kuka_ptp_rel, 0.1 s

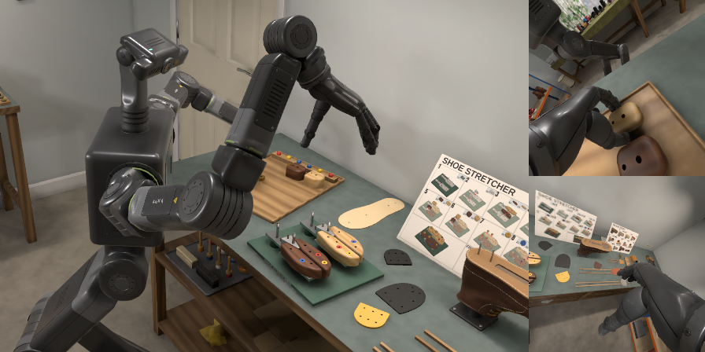R joints 129 48 -64 82 -94 115 -147, 421 -305 579, 0 0 -100, 100 0 0, 96, tips 15 -12 123, 21 106 124, 4 106 125, -13 107 122, -28 104 102. L joints 75 84 -102 84 119 -91 -141, 244 497 25, -3 -3 -100, 69 72 -4, 50, tips 15 -14 125, 24 -78 125, 7 -78 125, -10 -40 66, -21 -39 60. Torso joints 302. Base. Camera 212 -1266 1022, 7 88 -47, 100 -5 6

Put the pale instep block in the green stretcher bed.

L: GRIP(33.3)
L: SET_thumb({thumb_x 0.5, thumb_y -9.9, thumb_z -1.5})
L: SET_index({index_x -0.4, index_y 5.1, index_z -0.9})
L: SET_middle({middle_x -0.1, middle_y 4.7, middle_z -1.3})
L: SET_ring({ring_x 0.0, ring_y 0.0, ring_z -1.5})
L: SET_little({little_x 0.2, little_y -0.7, little_z -2.0})
